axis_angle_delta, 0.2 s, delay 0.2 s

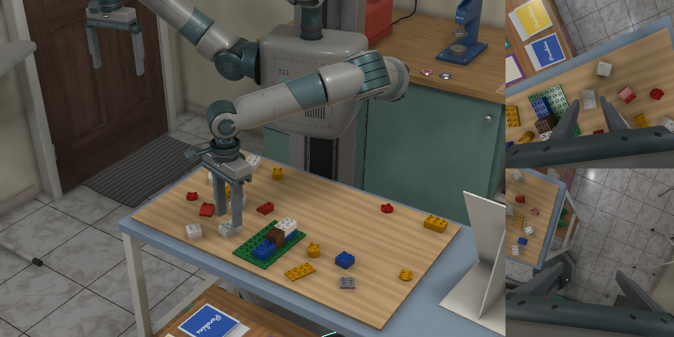R 420 -432 270, 0 0 -100, 0 -100 0, 128. L 680 19 54, 0 0 -100, -45 -89 0, 50. Base. Camera 1887 647 1009, -78 -36 -52, -41 91 -3

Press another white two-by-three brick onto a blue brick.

right position: 0.0 0.0 0.0
left position: 0.1 0.0 -2.1; rotation: -0.91 0.24 0.35 0.1
base: 0.0 0.0 0.0
